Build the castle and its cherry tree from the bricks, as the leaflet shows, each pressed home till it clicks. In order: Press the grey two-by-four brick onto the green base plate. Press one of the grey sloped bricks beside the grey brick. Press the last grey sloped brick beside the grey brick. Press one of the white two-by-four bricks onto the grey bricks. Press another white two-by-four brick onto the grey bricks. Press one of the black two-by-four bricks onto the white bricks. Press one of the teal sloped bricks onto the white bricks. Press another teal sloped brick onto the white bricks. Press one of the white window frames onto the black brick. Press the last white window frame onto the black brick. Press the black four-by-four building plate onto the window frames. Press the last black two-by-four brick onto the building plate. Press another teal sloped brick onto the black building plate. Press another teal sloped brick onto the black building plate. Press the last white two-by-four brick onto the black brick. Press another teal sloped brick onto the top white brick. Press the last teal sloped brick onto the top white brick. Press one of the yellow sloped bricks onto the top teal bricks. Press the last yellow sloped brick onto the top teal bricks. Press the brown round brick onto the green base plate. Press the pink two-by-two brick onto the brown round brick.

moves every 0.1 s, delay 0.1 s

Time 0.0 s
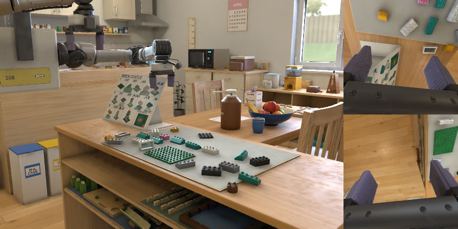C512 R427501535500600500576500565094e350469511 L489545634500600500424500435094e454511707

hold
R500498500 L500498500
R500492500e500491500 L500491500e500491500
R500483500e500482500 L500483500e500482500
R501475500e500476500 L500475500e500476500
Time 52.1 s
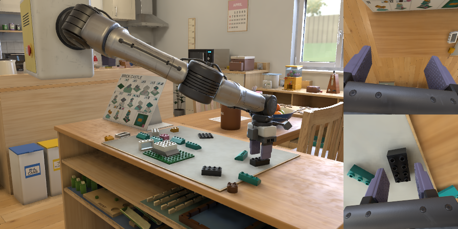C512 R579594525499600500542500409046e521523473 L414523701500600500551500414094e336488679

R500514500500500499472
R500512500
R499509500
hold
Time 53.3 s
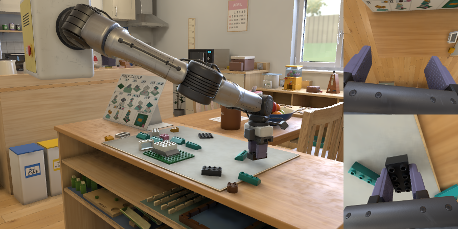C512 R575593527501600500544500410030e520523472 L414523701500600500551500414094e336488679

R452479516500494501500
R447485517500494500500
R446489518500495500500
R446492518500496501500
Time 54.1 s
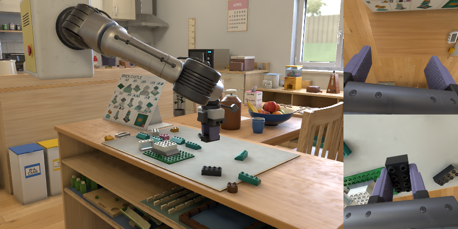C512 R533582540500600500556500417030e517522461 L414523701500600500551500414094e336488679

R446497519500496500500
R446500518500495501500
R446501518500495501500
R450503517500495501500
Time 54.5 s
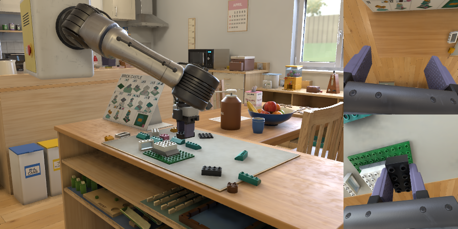C512 R511581548501600500562500421030e517526465 L414523701500600500551500414094e336488679

R456505515500495500500
R470508510500496500500
R484509505
R494507502
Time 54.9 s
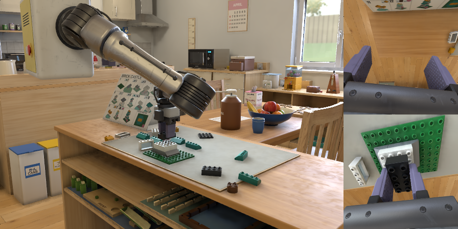C512 R495583553500600500566500425030e515533473 L413523701500600500551500414094e336488679

hold
hold
hold
R501504500
R501508501500501500500
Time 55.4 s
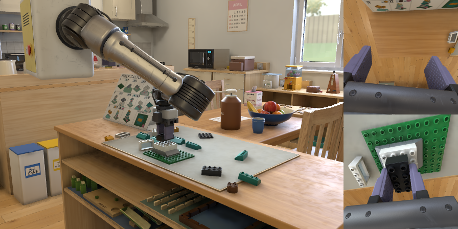C512 R494585553500600500566500425030e515534474 L414523701500600500551500414094e335488679

R500509501
R499506500
R499503499
hold
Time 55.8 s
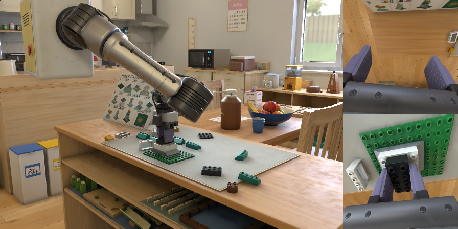C512 R494588553500600500565500424030e514535474 L414523701500600500551500414094e335488679

R500501499
R501501499
R502500500
R501500501
R500500502
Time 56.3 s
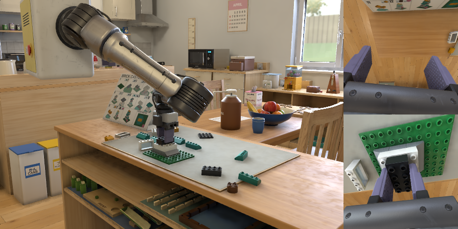C512 R494588553500600500565500424030e514535474 L414523701500600500551500414094e335488679

R498501501
R498505499
R498509497
R497512496
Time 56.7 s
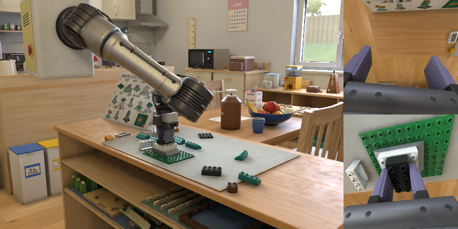C512 R494588554501600500565500424030e514536474 L414523701500600500551500414094e335488679

R497515496499500501500
R496515496
hold
hold
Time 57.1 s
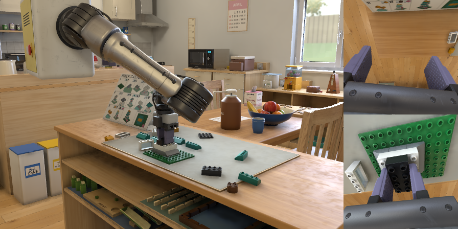C512 R494589554500600501565500424030e513536474 L414523701500600500551500414094e335488679

R498507498
R500501500500500500511
R500500500
hold
hold
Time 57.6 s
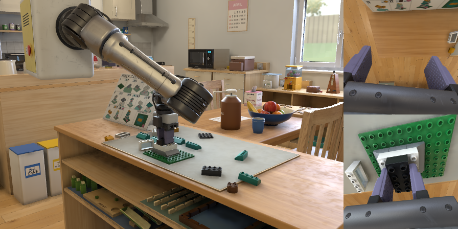C512 R494589553500600501565500424033e514536474 L413523701500600500551500414094e335488679

R500499500
R501493500
R503486500500498500500
R510482499500488500500e510484499
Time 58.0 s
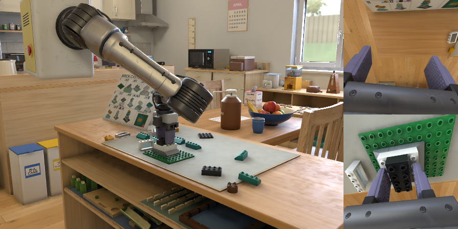C512 R494588553500600501565500424041e514536474 L414523701500600500551500414094e336488679

R518482497500477500537
R528487495500469500500
R535492494500466500500
R541497494499465500500
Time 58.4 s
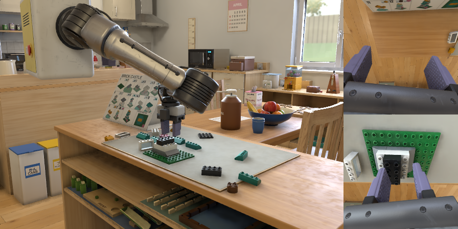C512 R501581553500600501584501445041e518528472 L414523701500600500551500414094e336488679

R545500493500464500500
R549503493500464500500
R551505492500464500500
R552506492500464500500
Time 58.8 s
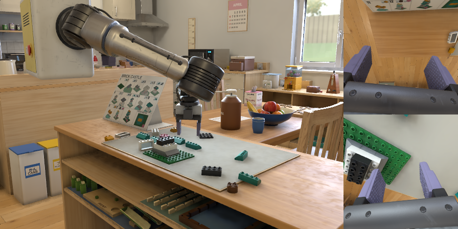C512 R519581550499600500600501492066e521520469 L414523701500600500551500414094e336488679

R552508492500464500500
R551510492500464499500
R551511493500464499500
R548512492500464500500
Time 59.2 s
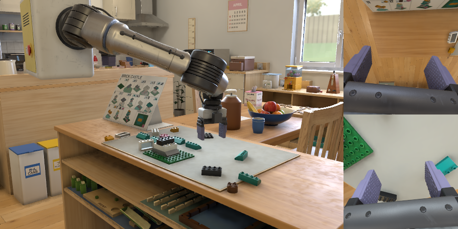C512 R541584547499600500591501542078e523516470 L414523701500600500551500414094e335488679

R545512493500465500500
R537513494501467499500
R529514496500471499500
R518514497500482500500
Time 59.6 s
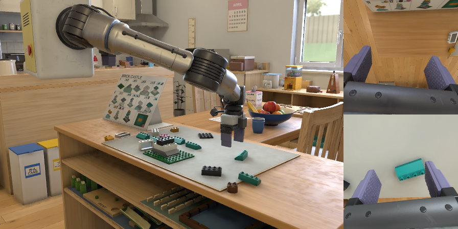C512 R559589544500600500561500579078e524515475 L414523701500600500551500414094e335488679

R510513499
R504508499
R501504500500500499500
R500500500
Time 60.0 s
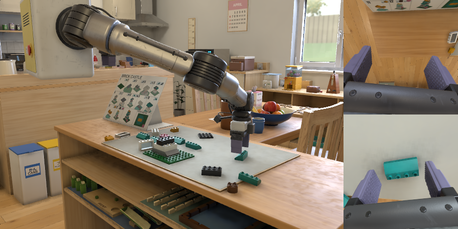C512 R564594543499600500548500588078e524517478 L414523701500600500551500414094e336488679

hold
hold
R500503500
R500506500
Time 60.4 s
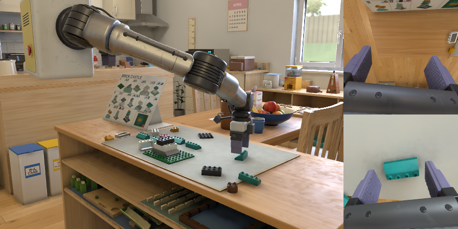C512 R564594543500600500548500588078e524517478 L414523701500600500551500414094e336488679

R500511500
R500514500500500500472
R500512500
R500508500
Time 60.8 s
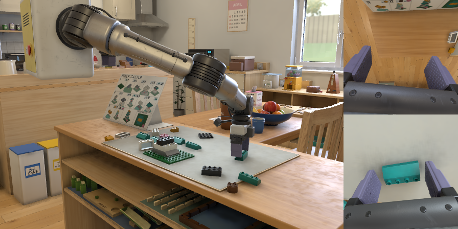C512 R564598543500600500548500588078e524519480 L414523701500600500551500414094e336488679

R501504500
hold
hold
hold
